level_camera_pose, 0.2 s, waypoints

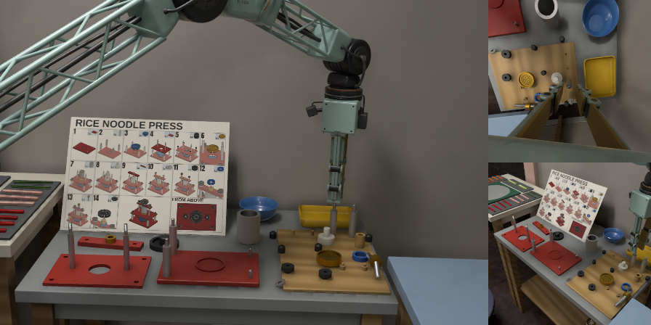R 246 517 1451, 0 100 0, 27 0 96, 34. Camera 1406, 1 30 96, 100 -3 0
R562629613500600500527500596034

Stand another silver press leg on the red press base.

R561635612
